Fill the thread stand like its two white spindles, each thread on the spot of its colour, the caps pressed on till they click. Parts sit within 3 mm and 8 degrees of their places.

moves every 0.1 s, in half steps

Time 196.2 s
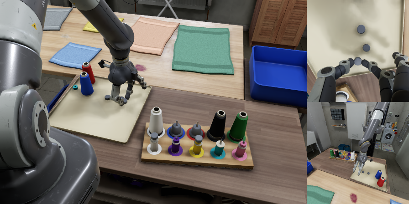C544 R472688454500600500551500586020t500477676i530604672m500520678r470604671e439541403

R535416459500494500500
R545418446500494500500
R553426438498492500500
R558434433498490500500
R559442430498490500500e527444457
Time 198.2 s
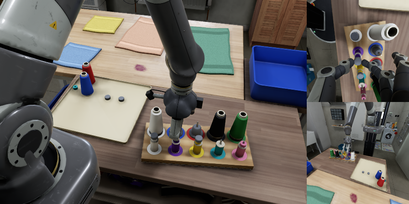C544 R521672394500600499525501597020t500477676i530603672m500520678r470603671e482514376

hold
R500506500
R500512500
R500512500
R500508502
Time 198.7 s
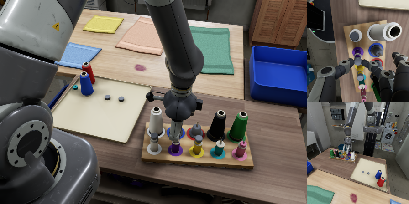C544 R521674394500600499525501597020t500477676i530603672m500520678r470603672e483515377

R500506500
R500508500
R500508500
R500508500
hold
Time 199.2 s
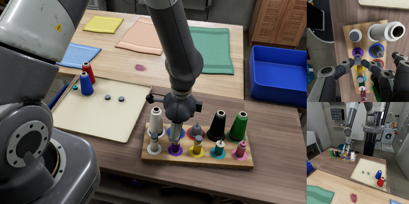C544 R521676394500600499525501597019t500478675i530603672m500520677r470603672e484517378

hold
Rt500503499m500496499r500500501
Rt500501500m500499500r500500501
Rt500499500m500501500r500499500
Rt500497500m500502500r500499500
Rt500496500m500503500
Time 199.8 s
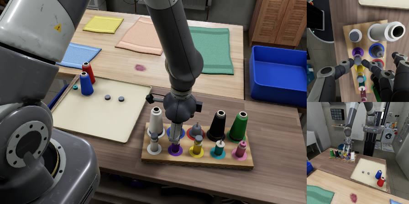C544 R521676394500600499525501597021t500477675i530603672m500521678r470602672e484517378

hold
hold
Ri500510494m500501500r500511493
R500498500502500500500t500499500i500514491m500501500r500516490
R500486500506500499500i500515490m500501500r500517489
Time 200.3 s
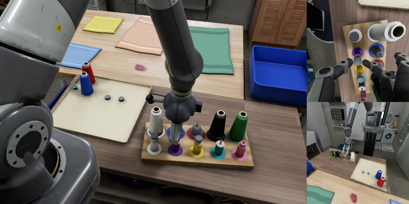C544 R521676395500600500525500597027t500474676i530611667m500524678r470612667e485517377

R500474500508500498500i500512491r500511492
R498480499i500508494r500506495
hold
Ri500502498r500504496
Rt500504500m500496500r500503497
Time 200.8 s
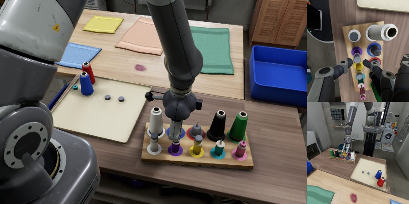C544 R521673395501600503525496597028t500473676i530623658m500525678r470621660e485513373

Rm500495500r500503497
Rt500504500m500495500
Rt500504500m500495500
Rt500504500m500495500r500504496
Rt500504500m500495500
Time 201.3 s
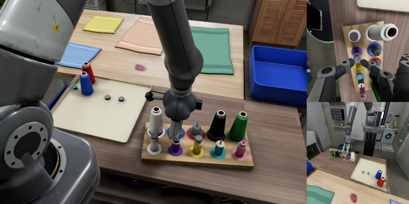C544 R521673395501600503525497597015t500479676i530622660m500517678r470620661e485513373

Rt500504500m500495500
Rt500504500m500495500
Rt500504500m500495500
Rt500504500m500495500
Rt500504500m500495500
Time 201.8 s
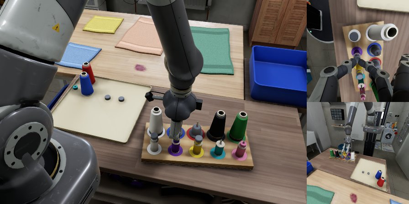C544 R521673395501600503525497597002t500484676i530622660m500510678r470620661e485513373

Rt500504500
Rt500504500
R500504500t500504500
R500510500t500502499m500494498
R500516500t500502499i500499500r500502499e506512509
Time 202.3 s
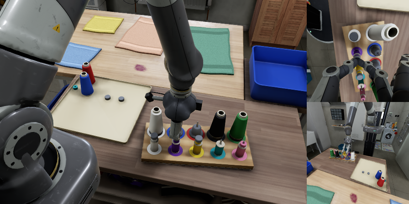C544 R521673395501600503525496597000t500488676i530622660m500508678r470620661e485514374

R500522498t500505498i500499501m500490497r500500499e509516510
R500530498m500491497
R500536498r500497502
R500540498i500501499
R500544498
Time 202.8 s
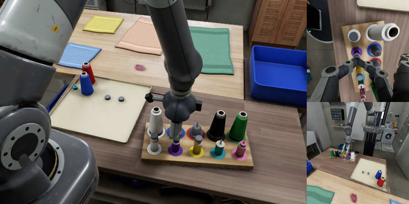C544 R521674395501600504526496597000t500487675i530620661m500508677r470618662e485515375

hold
Rt500505499i500499500r500499501
R500532500
R500518498i500497502
R500504498
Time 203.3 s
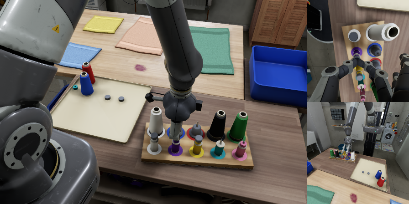C544 R521674395501600503525497597000t500487675i530617663m500507678r470617663e485514375

R500492498
R500482498
R500476500t500506498m500492496
R500484500i500499501m500490495r500499501
Rt500507497i500498502m500489495r500498502
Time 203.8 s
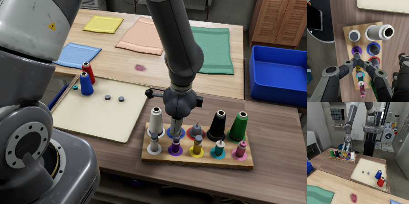C544 R521670395501600503526496597000t500487676i530616664m500506678r470616664e483511373

R500500500t500508497i500497502m500488495r500497502
Rt500509496i500497502m500487494
R498498500t500507497i500493505m500490495r500495504
R495486503500498500500t500502499i500492505m500497498r500492505
R486474512500496500500t500501499m500498498r500493504
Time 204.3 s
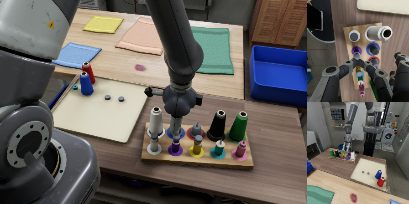C544 R520668395501600503525496597000t500487676i530607670m500507678r470608670e481511372

R468464528500490500500t500494500i500501499m500505500r500500499
R449462545500484500500t500482501i500512492m500520501r500512491
R436468559500480500500t500480500i500516489m500529501r500515489
R425474565500478500500t500478500i500514489m500525500r500512491
R422478568500478500500r500507494e434494516
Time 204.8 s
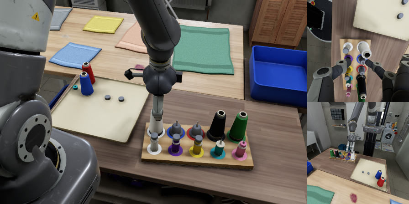C544 R504659410500600504508496600046t500466676i530622659m500535678r470621659e467505373

R422482568500476500500r500504497
R422488570500476500500t500497500m500501500r500503498
R422490570500476500500i500503497
R420492569500476500500
R420494569500476500500i500503497
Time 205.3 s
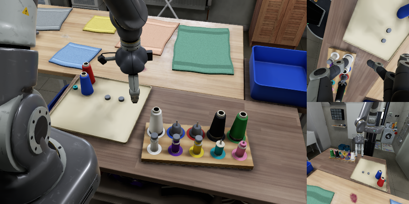C544 R482656428500600504485497599054t500460676i530620662m500537678r470625657e452506377

R420496569500476500500i500503497
R422496570500476502500
R422500570500476502500i500503497
R422502570500476500500i500503497e461524524
R420504569502476500500i500503497e459528526
